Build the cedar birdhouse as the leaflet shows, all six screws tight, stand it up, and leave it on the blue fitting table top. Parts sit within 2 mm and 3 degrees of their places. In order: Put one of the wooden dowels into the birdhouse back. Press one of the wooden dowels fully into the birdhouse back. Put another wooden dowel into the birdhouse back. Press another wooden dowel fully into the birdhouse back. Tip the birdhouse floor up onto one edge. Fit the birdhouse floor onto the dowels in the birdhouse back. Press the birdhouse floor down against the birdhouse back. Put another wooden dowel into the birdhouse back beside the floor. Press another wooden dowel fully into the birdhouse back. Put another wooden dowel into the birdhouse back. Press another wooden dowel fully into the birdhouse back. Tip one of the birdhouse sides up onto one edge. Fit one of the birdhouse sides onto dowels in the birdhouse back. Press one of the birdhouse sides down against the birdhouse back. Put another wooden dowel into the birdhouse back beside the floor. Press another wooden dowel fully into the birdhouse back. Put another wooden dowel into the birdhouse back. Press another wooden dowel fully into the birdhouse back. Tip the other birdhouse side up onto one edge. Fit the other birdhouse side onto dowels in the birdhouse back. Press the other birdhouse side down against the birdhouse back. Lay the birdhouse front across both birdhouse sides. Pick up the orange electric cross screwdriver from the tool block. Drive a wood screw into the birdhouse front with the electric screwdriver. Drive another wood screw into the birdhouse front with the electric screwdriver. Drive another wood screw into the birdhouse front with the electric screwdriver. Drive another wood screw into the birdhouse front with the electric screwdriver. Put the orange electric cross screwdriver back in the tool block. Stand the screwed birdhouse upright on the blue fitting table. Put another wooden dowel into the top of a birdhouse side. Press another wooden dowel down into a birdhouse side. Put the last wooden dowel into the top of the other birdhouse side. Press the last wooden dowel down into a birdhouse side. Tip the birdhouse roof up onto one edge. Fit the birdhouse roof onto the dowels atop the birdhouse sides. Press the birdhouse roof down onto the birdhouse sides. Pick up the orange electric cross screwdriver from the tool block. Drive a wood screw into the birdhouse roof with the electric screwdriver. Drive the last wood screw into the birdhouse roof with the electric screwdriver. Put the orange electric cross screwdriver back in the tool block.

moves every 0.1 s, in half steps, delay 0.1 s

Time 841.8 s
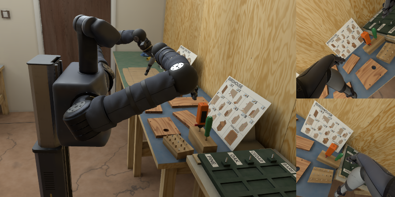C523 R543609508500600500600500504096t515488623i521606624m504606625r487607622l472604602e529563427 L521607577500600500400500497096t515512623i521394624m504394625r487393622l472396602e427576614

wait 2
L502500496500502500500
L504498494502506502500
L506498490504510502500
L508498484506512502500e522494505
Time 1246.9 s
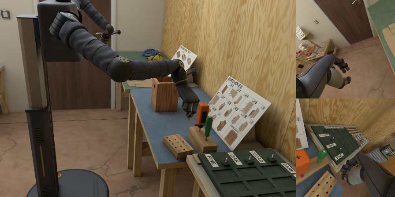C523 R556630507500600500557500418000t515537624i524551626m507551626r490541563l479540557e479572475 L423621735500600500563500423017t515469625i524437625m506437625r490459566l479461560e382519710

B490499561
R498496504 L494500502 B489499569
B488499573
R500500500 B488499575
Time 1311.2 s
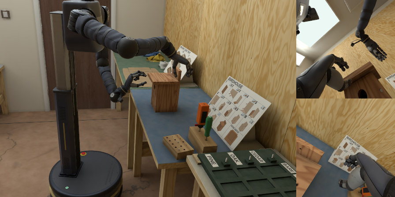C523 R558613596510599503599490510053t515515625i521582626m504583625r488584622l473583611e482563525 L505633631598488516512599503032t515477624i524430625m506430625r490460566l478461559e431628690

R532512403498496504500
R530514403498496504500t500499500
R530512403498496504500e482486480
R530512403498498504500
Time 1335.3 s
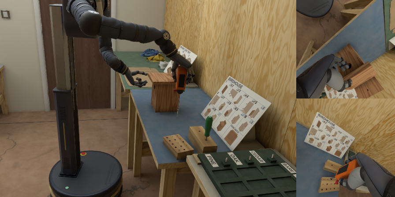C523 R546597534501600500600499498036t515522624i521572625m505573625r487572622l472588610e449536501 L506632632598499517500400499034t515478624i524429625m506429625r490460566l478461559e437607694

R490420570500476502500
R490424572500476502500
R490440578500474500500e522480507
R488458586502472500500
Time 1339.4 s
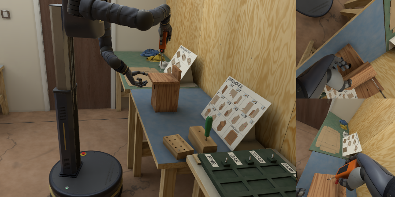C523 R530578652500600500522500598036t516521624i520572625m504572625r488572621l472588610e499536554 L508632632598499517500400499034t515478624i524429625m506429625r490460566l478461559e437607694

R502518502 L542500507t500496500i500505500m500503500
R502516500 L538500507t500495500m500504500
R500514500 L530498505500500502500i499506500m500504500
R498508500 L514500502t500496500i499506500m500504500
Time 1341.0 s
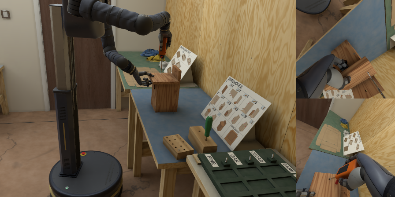C523 R530587652500600500522500598036t516521624i520572625m504572625r488572621l472588610e498541554 L517632633598501518501400500012t515468624i524441626m507441624r490460563l479460557e443606694

R498526498t500535488i501479494 Ll500500498
R500528498 Lr500500497l500500498
R502530496t504537486m500490497r500495499
R502532496 Li499521491r500499497l500499498
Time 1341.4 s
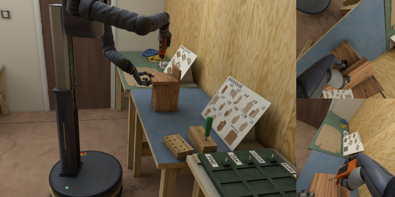C523 R530588653501600501521499598036t514521624i522572625m505573625r488573621l472588610e498542555 L517632634598500518501400500012t515467624i521441626m507441625r490460560l479460554e443606694

R502534494
R500534494
R500536494 Li493520491r500499498l500499498
hold
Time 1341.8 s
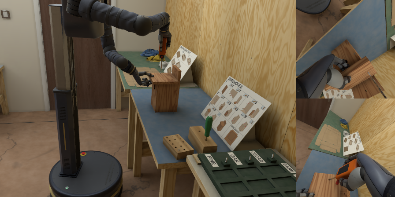C523 R530588653501600501521499598036t514522624i522572625m505573625r487573621l472588610e498542555 L517632633598501517501400500011t517468624i528442626m507441625r490459558l478459552e443606694

R502536496
Lr500498499
R502536494
hold
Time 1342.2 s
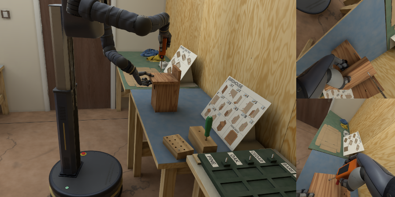C523 R530588653501600501521499598036t513522623i522572625m505573625r487573621l472588610e498542555 L517632633598501517500400500012t516468624i526441626m507441625r490457556l478458551e443606694

R502536494t506536487r500495499
R502536494
hold
R502536494
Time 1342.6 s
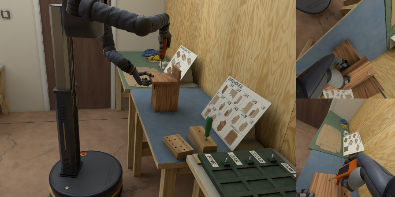C523 R530589653501600501521499598036t512522623i522571625m505574625r487574621l472588610e498543555 L517632633598501517500400500012t516468624i526441626m507441625r490457556l478458551e443606694

Lt504466484i493521490
R502536494
hold
R502536494
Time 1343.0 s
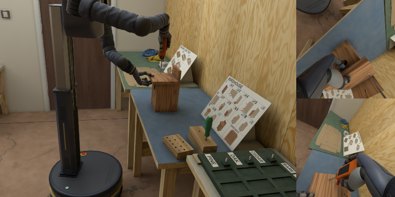C523 R530589653501600501521499598036t511522623i522571625m505574625r487574621l472588610e498543555 L517632634598501518501400500012t515468624i517441625m506441625r490457556l478458551e443606694

hold
hold
hold
hold
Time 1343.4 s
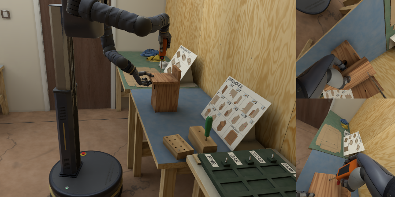C523 R530590653501600501521499598036t510522623i522571625m505574625r487574621l472588610e498543555 L517632634598500518501400500012t515468624i517441625m506441625r490457556l478458551e443606694

hold
Rr501495499
R502532492
R502534490 Lt504466484i502522490
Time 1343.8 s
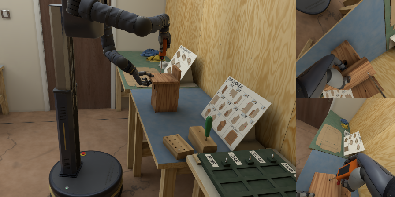C523 R530590653501600501520499598036t509522623i522571625m505574625r487575621l472588610e498543555 L517632634598501518501400500012t515468624i517441625m506441625r490457556l478458551e443606694

R502534490
R502534490 Li500521490
R504536490 Lt502466484i492517493
hold
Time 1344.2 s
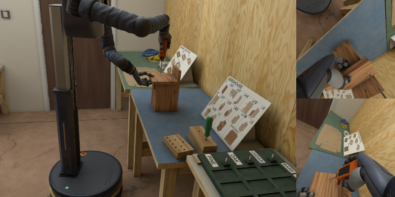C523 R530590652501600501520499598036t508522623i522571625m505574625r488576621l472588610e498544554 L517633633598501517501400501011t517468624i531442625m507441624r490457556l478458551e443606694

R502534492
R502534492t510536488r500495499 Li495521491
R502536490
hold
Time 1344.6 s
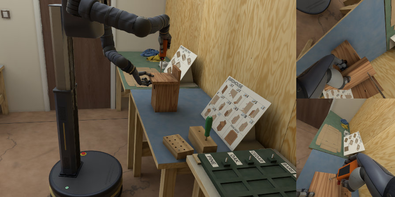C523 R530591652501600501520499598035t507522623i522570625m505574625r487576621l472588610e498544554 L517632634598501518501400500012t515468624i524441626m507441625r490457556l478458551e443606694

hold
R502534494
R504536494
hold
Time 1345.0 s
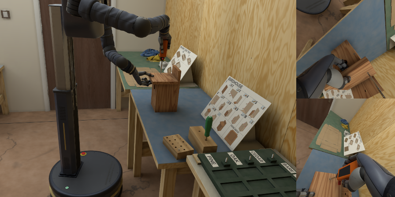C523 R530591652501600501520499598035t505522623i523569625m505574625r487576621l472588610e497544554 L517632634598501518501400500012t515468624i524441626m507441625r490457556l478458551e443606694

hold
hold
R502536492
hold
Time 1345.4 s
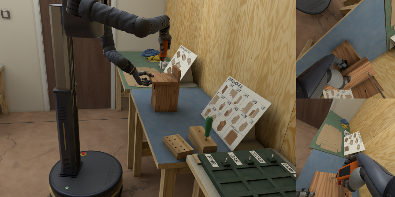C523 R530591652501600501520499598035t504521623i523569624m506574625r487576621l472588610e498544554 L517632634598501518501400500012t515468624i524441626m507441625r490457556l478458551e443606694

hold
hold
R502536494
hold
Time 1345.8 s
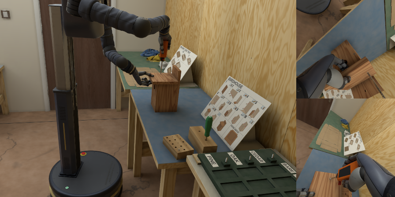C523 R530592652501600501520499598035t504521622i523568624m506574625r487577621l472588610e497544554 L517632634598501518501400500012t515468624i524441626m507441625r490457556l478458551e443606694

hold
R502536492
hold
R502536492
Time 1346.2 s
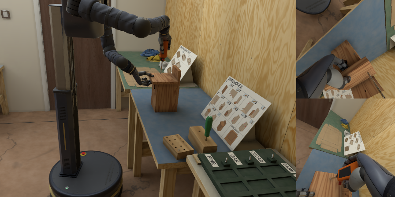C523 R530592652501600501520499598035t502521622i522567624m506574624r487577621l472588610e497545554 L517632634598501518501400500012t515468624i524441626m507441625r490457556l478458551e443606694

R502536494
R502536494
hold
R500536492 Lt505467484m498515493
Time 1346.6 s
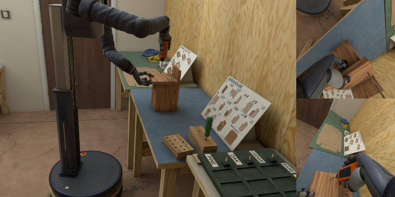C523 R530592652501600501520499598034t501521622i522566624m506573624r487577621l472588610e497545554 L517632634598501518501400500012t515468624i524441626m507441625r490457556l478458551e443606694

hold
R502538494
hold
hold
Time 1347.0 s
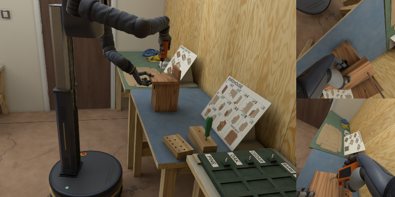C523 R530593652502600501520499598034t500520622i522566624m506573624r487577621l472588610e497545554 L517632634598501518501400500012t515467624i524441626m505441625r490457556l478458551e443606694

hold
R502536492
R502538492
hold
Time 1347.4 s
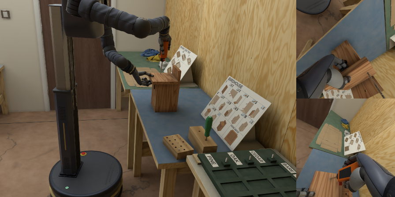C523 R530593652502600501520499598034t500520622i522566624m506573624r487577621l472588610e497545554 L517632634598501518501400500012t515467624i524441626m505441625r490457556l478458551e443606694

Lt504467484i495522490m501514493
R502538492
hold
R500538494 Li489519491
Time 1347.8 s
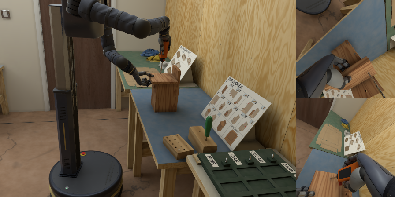C523 R530593652502600501520499598034t499520622i522565624m506573624r487577621l472588610e497545554 L517632633598501517501400501011t518468624i531442625m507441625r490457556l478458551e443606694

hold
Li491521490
R502538492
Lt504467485i497523490
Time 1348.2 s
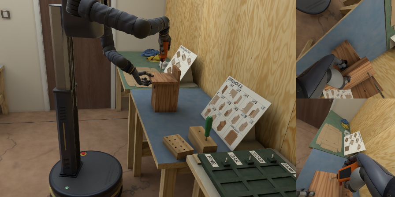C523 R530593652502600501520499598034t498520622i522565624m506573624r487577621l472588610e497545554 L517632634598501517501400500012t516467623i522441626m507440625r490457556l478458551e443606694

hold
hold
hold
hold
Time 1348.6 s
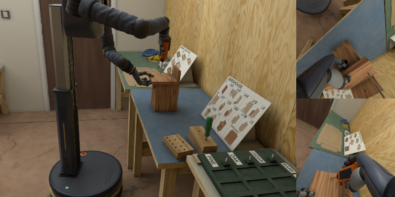C523 R530594652502600501519499598033t496520621i522563623m506573624r487576621l472588610e497545554 L517632633598501517501400500012t517467624i525441626m507440625r490457556l478458551e443606694

R502538494
hold
hold
R502522492t521538489i498489497r501495500
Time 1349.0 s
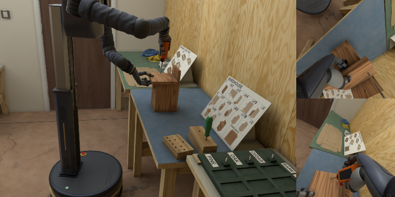C523 R530594652502600501519499598033t495520621i522563623m506572624r487576621l472588610e497546554 L517632633598501517501400500012t517467624i525441626m507440625r490457556l478458551e443606694

R502504492
R504482494
R504462496
R502452498t510537488i499481493r501495499 Lt502467485m499514494
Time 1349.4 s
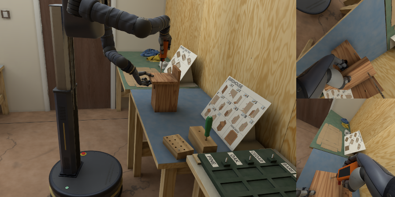C523 R531591651500600500521500598036t506521623i522569625m505574625r487575622l472588610e497545554 L517632633598501517501400500012t516468624i525441626m507441625r490457556l478458551e443607694

R500454500t506536488i499479493r501495499
R498474500t504536488m500488497
hold
Rt504535488
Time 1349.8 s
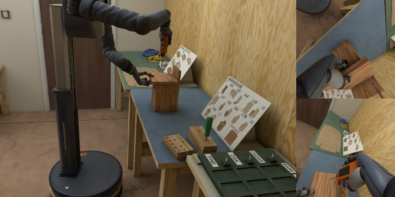C523 R531584651500600500522500598035t505521623i522569625m505574625r487575622l472588610e498541554 L517632633598501517501400500012t516468624i525441626m508441625r490457556l478458551e443607694

hold
R500498496500502500500t504535488i498481493
R503498478500506500500
R505498452500512500500t504535489
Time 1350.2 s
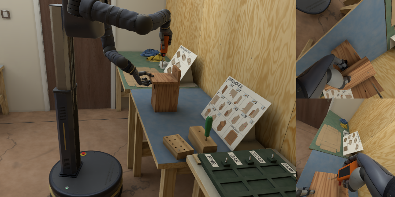C523 R531584650500600500523500597035t502521622i522568625m505574625r487576622l472588610e498541553 L517632633598501517501400500012t516468624i525441626m508441625r490457556l478458551e443606694

R508498422500518500500e474494431
R508498402502524500500t505534489i499482494e464492419
R510498394500526500500e456492415
R511500392500526500500e452496421
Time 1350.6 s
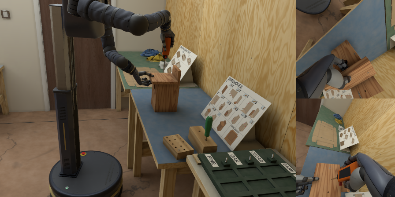C523 R533584633500600500537500593034t498521622i522566624m505573625r487577622l472588610e493540541 L517632634598501517501400500012t516468624i525441626m508441625r490457556l478458551e443606694

R511500392500526500500t506535489i498485495e448496425
R513500392500528500500e446494431
R512500394498528500500e444490435
R510500394498526500500e443488441
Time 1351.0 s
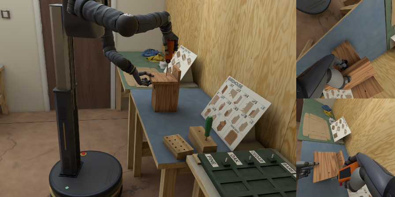C523 R535584610500600501554499584034t497521622i521566624m505573625r487577622l472588610e482539524 L517632633598501517501400500012t516468624i525441626m508441625r490457556l478458551e443606694

R511498392500526502500
R511498392500526502500
R511500392500526500500
R510498394498526500500
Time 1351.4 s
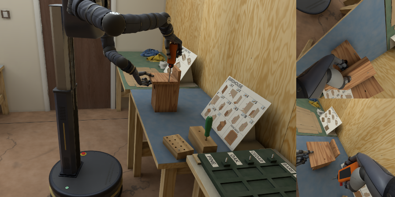C523 R538584588499600501570500572033t496521622i521565624m505573625r487577622l472588610e469537512 L517632633598501517501400500012t516468624i525441626m508441625r490457556l478458551e443607694

R511498392498528500500
R512498394500528500500e449486471
R512500394500526500500e453484475
R511500392498526500500
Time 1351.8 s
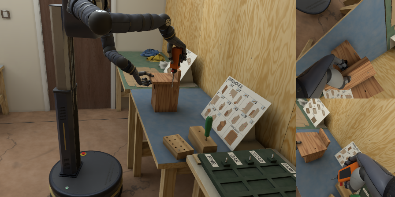C523 R540584565500600501583500556033t496521622i521565624m505573625r487577622l472588610e457535504 L517632633598501517501400500012t516468624i525441626m508441625r490457556l478458551e443607694

R510500394498526500500
R510504396500526500500
R510520404500524500500
R508540412498522500500
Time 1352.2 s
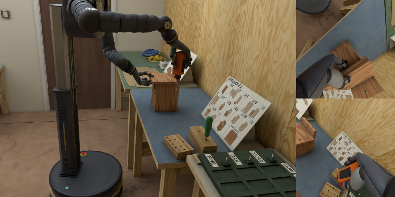C523 R543585542500600501592500540033t496521622i521565624m505573625r487577622l472588610e449533501 L517632633598501517501400500012t516468624i525441626m508441625r490457556l478458551e443606694

R508560422498520500500
R508574428498520500500
R508580430500518500500
R508580432500518498500 Lt501467484m498513494
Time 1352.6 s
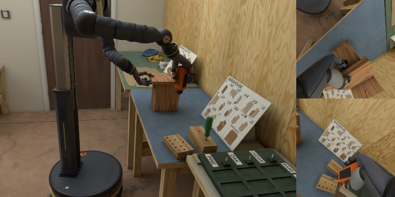C523 R544599525499600501597501525033t496521621i521565624m505573625r487577622l472588610e446536500 L517632633598501517501400500012t516468624i525441626m508441625r490457556l478458551e443606694

R508580432498518498500e510518506
R508580432498516500500e516518508
R508578434498516500500
R507576438498516500500
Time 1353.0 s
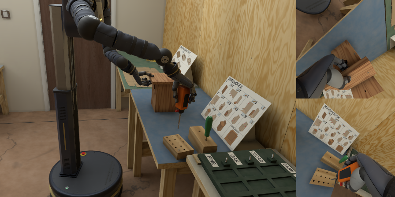C523 R546617511499600501599501513033t496521621i521565624m505573625r487577622l472588610e448540501 L517632633598501517501400500012t516468624i525441626m507441625r490457556l478458551e443607694

R505562446500514498500
R503546458500512498500
R501524478
hold
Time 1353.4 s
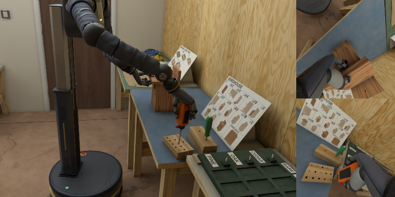C523 R547630500500600501600500504033t496521621i521565624m505573625r487577622l472588610e451547504 L517632633598501517501400500012t516468624i525441626m507441625r490457556l478458551e443607694

hold
R500496502498500500500
hold
hold
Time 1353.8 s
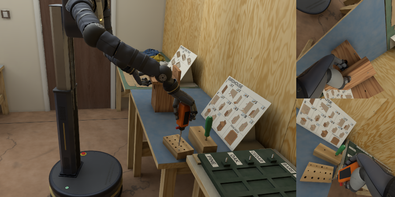C523 R547630500500600501600500504033t496521621i521565624m505573625r487577622l472588610e452548505 L517632633598501517501400500012t516468624i525441626m507441625r490457556l478458551e443607694

hold
Lt501467485i495523489m499512495
hold
Ri500486495m500488496r501494499
R502498502
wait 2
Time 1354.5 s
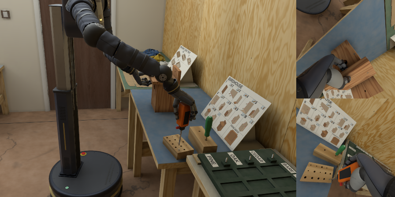C523 R547630500500600501600500504033t496521621i522565624m506573625r487577622l472588610e452548505 L517632634598501518501400500012t515468624i522441626m507441625r490457556l478458551e443607694

hold
R498504504498500498500
R498512510496500498500
R498520512494500498500
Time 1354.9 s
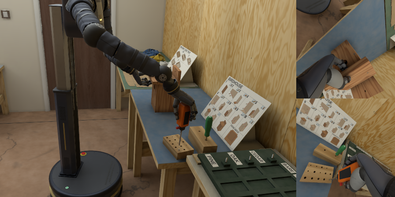C523 R547631501501600500600499504033t496521621i522565624m506573625r488577622l472588610e452548505 L517632634598501518501400500012t515468624i522441626m507441625r490457556l478458551e443607694

R500520508496498498500
R500516504
R500512500500500498500
R500508500
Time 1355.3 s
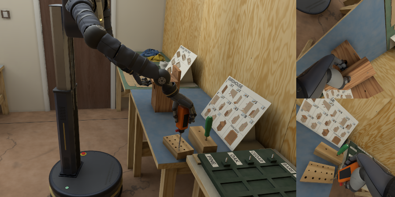C523 R547635502502600498600498504033t496521621i522565624m506573625r488577622l472588610e452549505 L517632634598501517501400500012t515468624i522441626m507441625r490457556l478458551e443607694

R498506500
hold
hold
R500498500
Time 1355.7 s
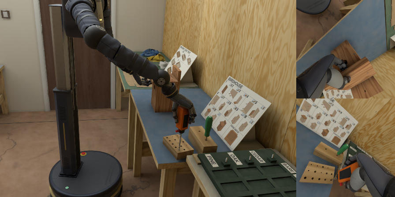C523 R547635502503600498600497504033t496521621i522564624m506572625r488577622l472588610e452550506 L517632634598501517501400500012t515468624i522441626m507441625r490457556l478458551e443607694

R498490500
R500472500
R500454500
R500444500
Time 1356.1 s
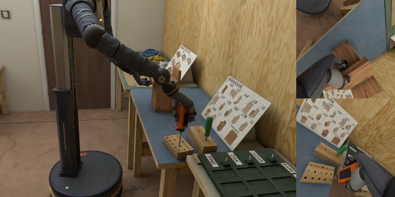C523 R547632502502600498600498504033t496521621i522564624m506572625r488577622l472588610e452549505 L517632633598501518501400500012t515468624i522441626m507441625r490457556l478458551e443607694

R500442502
R500448500
R502458500
R500476500
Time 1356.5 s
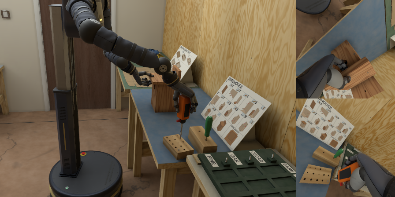C523 R547621502502600498600498504033t496521621i522564624m506572625r488577622l472588610e448544502 L517632633598501517501400500012t515468624i522441626m507441625r490457556l478458551e443607694

hold
hold
hold
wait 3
R500518502e508502504
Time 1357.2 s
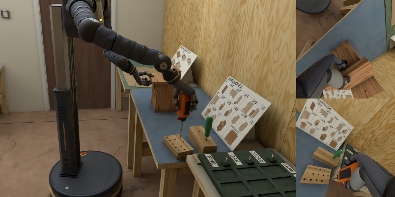C523 R547619502502600498600498504033t496521621i522564624m506572625r488577622l472588610e448543502 L517632633598501517501400500012t515468624i522441626m507441625r490457556l478458551e443607694

R500536502e514512508
R500546500498500502500e516516510
R500542500
R500526500
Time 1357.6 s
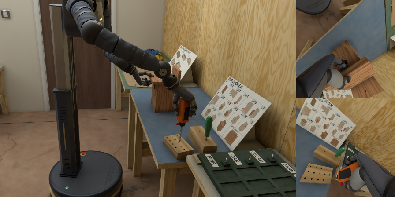C523 R547627502501600497600499504033t496521621i522564624m506572625r488577622l472588610e450545503 L517632633598501517501400500012t515468624i522441626m507441625r490457556l478458551e443606694

hold
hold
hold
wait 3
R500506500
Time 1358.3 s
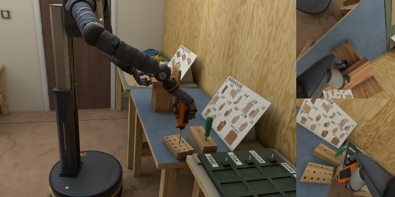C523 R547630502502600497600499504033t496521621i522564624m506572625r488577622l472588610e451547504 L517632633598501517501400500012t515468624i522441626m507441625r490457556l478458551e443606694

R500516500
R498522502
R500520500
R500516500t509534490i499488496r500494499
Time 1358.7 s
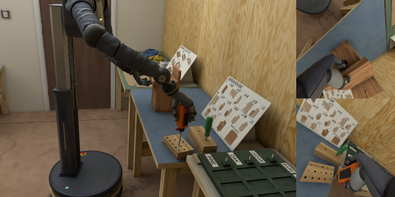C523 R547633502501600497600499504033t496521621i522564624m506572625r488577622l472588610e452548505 L517632633598501517501400500012t515468624i522441626m507441625r490457556l478458551e443606694

R500512500
R500508502
R500504500
R498504500
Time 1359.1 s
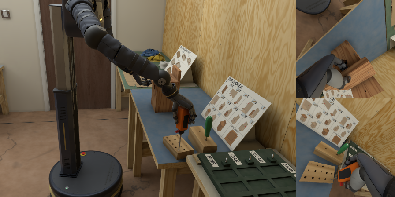C523 R547636502502600497600498504033t496521621i523564624m506572625r487577622l472588610e453550506 L517632633598501517501400500012t515468624i522441626m507441625r490457556l478458551e443606694

R498502500
R498496500
R500486500
R500470500
